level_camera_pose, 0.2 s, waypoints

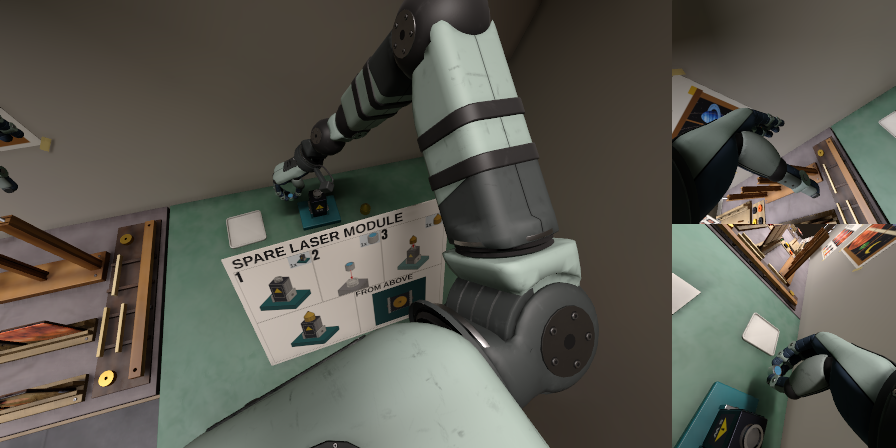R -112 560 402, 0 100 -1, -100 0 1, 8, tips 13 28 104, 20 50 105, 5 48 105, -8 34 50. L -412 258 244, 0 100 0, 48 0 -88, 81, tips 13 10 103, 18 -89 104, 3 -89 105, -11 -90 102. Base. Head -29 60. Camera 684, 0 87 49, 100 0 0
R472640350500600499400500501008t500500500i500500500m500500500r500500500 L397565311500600500548500412081t500500500i500500500m500500500r500500500 B500500500 E500500

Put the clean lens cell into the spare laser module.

R483637354500600498401500486000t501512496i499493498m500495498r500500499
